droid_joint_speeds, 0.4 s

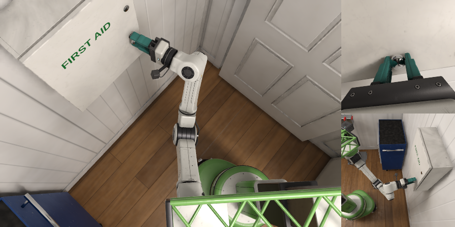R joints 90 50 9 94 -116 79 -126, 488 -608 1434, 84 -54 0, -1 0 100, 33. Torso joints 569. Camera 393 -108 2309, -1 -25 -97, -100 6 0

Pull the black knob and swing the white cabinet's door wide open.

[0.09, -0.10, 0.04, 0.30, 0.08, 0.18, 0.15, 0.80, 0.000]
